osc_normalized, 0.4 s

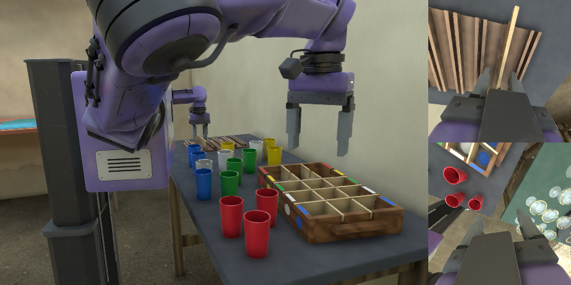R 400 -263 248, 0 0 -100, 74 -67 0, 75. L 222 700 48, 0 0 -100, -98 -22 0, 42. Base. Camera 183 -761 384, 7 97 -24, 100 -8 -3

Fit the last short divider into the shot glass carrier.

[0.000, 0.000, 0.000, 0.000, 0.000, 0.000, -0.60, 0.000, 0.000, 0.000, 0.000, 0.000, 0.000, 0.95, 0.000, 0.000, 0.000]
